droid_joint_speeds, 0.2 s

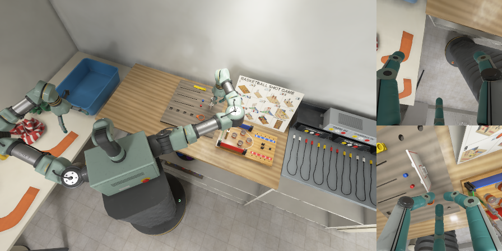R joints 46 100 -50 89 -116 105 -38, 295 -654 169, 0 0 -100, -100 6 0, 21, tips 0 -19 147, 17 9 146, -16 10 147. L joints 120 47 -93 115 -105 122 -62, 399 213 329, 0 0 -100, 0 -100 0, 142, tips 0 82 147, 71 -41 147, -71 -41 147. Torso joints 430. Base. Camera -377 -165 1277, 45 -18 -87, -38 -92 0

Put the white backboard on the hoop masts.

[-0.14, -0.18, 0.25, -0.15, -0.18, 0.12, -0.74, 0.85, 0.000, 0.000, 0.000, 0.000, 0.000, 0.000, 0.000, 0.000, 0.000, 0.00, 0.00, 0.00, 0.00, 0.00, 0.00, 0.00, 0.00, 0.000, 0.000, 0.000, 0.000, 0.000, 0.000, 0.000, 0.000, 0.000, 0.000, 0.000, 0.000, 0.00]
